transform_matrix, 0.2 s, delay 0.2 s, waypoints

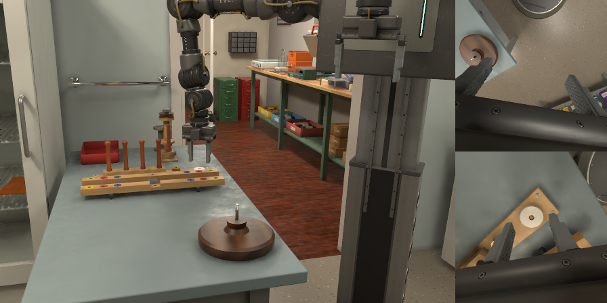R 80 -589 871, 0 0 -100, -25 97 0, 52. L 317 -1 1215, 0 0 -100, 0 100 0, 110. Base. Camera 1266 197 1300, -84 -48 -27, -50 87 1
right matrix: -0.969 -0.247 0.002 0.080 -0.247 0.969 0.003 -0.589 -0.003 0.002 -1.000 0.871; gripper: 0.052
left matrix: -1.000 -0.001 0.000 0.317 -0.001 1.000 0.000 -0.001 0.000 0.000 -1.000 1.215; gripper: 0.110
base: 0.000 0.000 0.000

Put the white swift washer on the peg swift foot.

right matrix: -0.969 -0.247 0.002 0.082 -0.247 0.969 0.003 -0.589 -0.003 0.002 -1.000 0.848
